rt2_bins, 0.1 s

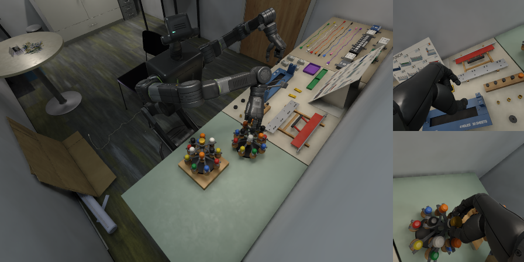R 562 7 213, 0 0 -100, 55 -83 0, 22, tips 16 29 124, 24 65 126, 7 67 126, -10 40 58, -22 41 53. L 400 400 278, 3 -20 -98, -99 -15 0, 21, tips 15 -22 124, 15 -72 126, 6 -43 74, -10 -40 66, -21 -39 59. Base. Camera 789 -553 913, -46 40 -80, 71 70 -6

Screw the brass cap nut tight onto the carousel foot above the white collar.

0 128 128 128 127 128 170 187 127 126 128 128 130 128 128 129 128 128 128 128 128 128 128 128 128 128 128 128 128 201 128 128 128 128 128 128 128 128 128 128 128 128 128 128 128 128 128 128
